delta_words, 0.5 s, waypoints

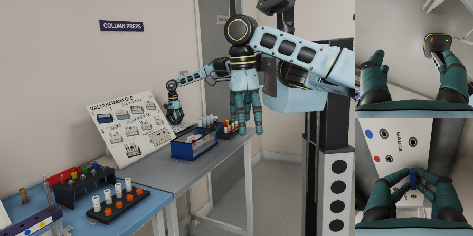R -47 401 1581, 0 100 0, -81 0 58, 11, tips 19 -15 131, 19 13 131, -19 13 131, -19 -14 131. L 152 185 657, 0 100 0, 4 0 100, 112, tips 19 66 131, 19 -66 131, -19 -66 131, -19 66 131. Base. Camera 451, -2 23 97, 100 9 0

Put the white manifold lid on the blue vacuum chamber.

R right 1 up 25 near 1 tipaway 0 close 11t500531481i500458467m500458468r500544467 L right 0 tipaway 0 B500500500
